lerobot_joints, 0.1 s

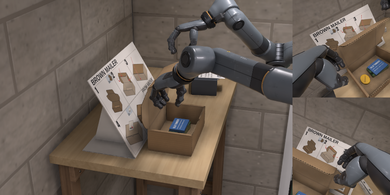R joints 35 44 -13 118 34 -84 55, 638 -210 283, 28 26 -92, 95 -19 24, 27, tips 17 25 124, 25 69 125, 6 69 124, -15 69 121. L joints 82 60 -75 100 84 -45 43, 654 46 211, -9 -28 -96, -91 41 -3, 24, tips 17 -27 123, 25 -68 124, 6 -68 124, -15 -69 121. Torso joints 668. Base. Camera 598 1235 773, 10 -90 -42, -99 -10 -2
{"right_j1.pos": 35.2, "right_j2.pos": 44.3, "right_j3.pos": -13.0, "right_j4.pos": 118.0, "right_j5.pos": 34.0, "right_j6.pos": -83.8, "right_j7.pos": 54.5, "right_grip.pos": 28, "right_thumb_x.pos": 16.7, "right_thumb_y.pos": 25.0, "right_thumb_z.pos": 123.8, "right_index_x.pos": 25.5, "right_index_y.pos": 68.6, "right_index_z.pos": 124.5, "right_middle_x.pos": 5.6, "right_middle_y.pos": 68.7, "right_middle_z.pos": 124.1, "right_ring_x.pos": -14.5, "right_ring_y.pos": 68.7, "right_ring_z.pos": 120.6, "left_j1.pos": 82.0, "left_j2.pos": 60.0, "left_j3.pos": -75.0, "left_j4.pos": 100.2, "left_j5.pos": 83.8, "left_j6.pos": -45.2, "left_j7.pos": 43.2, "left_grip.pos": 25, "left_thumb_x.pos": 17.0, "left_thumb_y.pos": -27.0, "left_thumb_z.pos": 123.1, "left_index_x.pos": 25.4, "left_index_y.pos": -67.8, "left_index_z.pos": 124.1, "left_middle_x.pos": 5.6, "left_middle_y.pos": -68.1, "left_middle_z.pos": 124.3, "left_ring_x.pos": -14.6, "left_ring_y.pos": -69.1, "left_ring_z.pos": 121.2, "t1.pos": 668.1, "forward.pos": 0.0, "left.pos": 0.0, "turn_left.pos": 0.0}

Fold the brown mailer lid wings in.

{"right_j1.pos": 32.9, "right_j2.pos": 43.2, "right_j3.pos": -8.9, "right_j4.pos": 112.8, "right_j5.pos": 38.3, "right_j6.pos": -78.8, "right_j7.pos": 51.9, "right_grip.pos": 28, "right_thumb_x.pos": 16.6, "right_thumb_y.pos": 24.9, "right_thumb_z.pos": 124.0, "right_index_x.pos": 25.9, "right_index_y.pos": 68.5, "right_index_z.pos": 124.6, "right_middle_x.pos": 5.6, "right_middle_y.pos": 69.3, "right_middle_z.pos": 123.7, "right_ring_x.pos": -14.6, "right_ring_y.pos": 68.6, "right_ring_z.pos": 120.6, "left_j1.pos": 83.4, "left_j2.pos": 58.4, "left_j3.pos": -73.7, "left_j4.pos": 93.6, "left_j5.pos": 89.0, "left_j6.pos": -45.2, "left_j7.pos": 42.8, "left_grip.pos": 28, "left_thumb_x.pos": 17.0, "left_thumb_y.pos": -24.5, "left_thumb_z.pos": 123.5, "left_index_x.pos": 25.6, "left_index_y.pos": -68.0, "left_index_z.pos": 124.0, "left_middle_x.pos": 5.6, "left_middle_y.pos": -68.4, "left_middle_z.pos": 124.7, "left_ring_x.pos": -15.0, "left_ring_y.pos": -69.0, "left_ring_z.pos": 121.3, "t1.pos": 667.2, "forward.pos": 0.0, "left.pos": 0.0, "turn_left.pos": 0.0}
